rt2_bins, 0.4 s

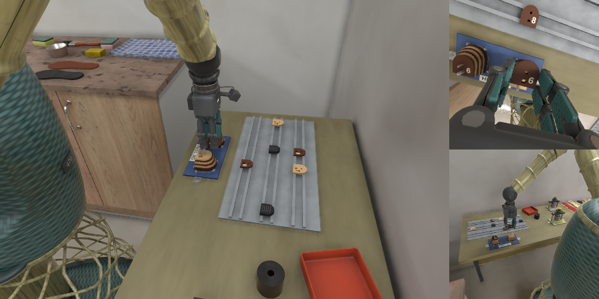R 543 111 110, 1 0 -100, -28 -96 0, 40. Base. Camera 535 -573 591, 5 79 -61, 99 -10 -4

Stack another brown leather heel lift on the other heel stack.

0 118 132 126 127 127 127 177 128 128 128
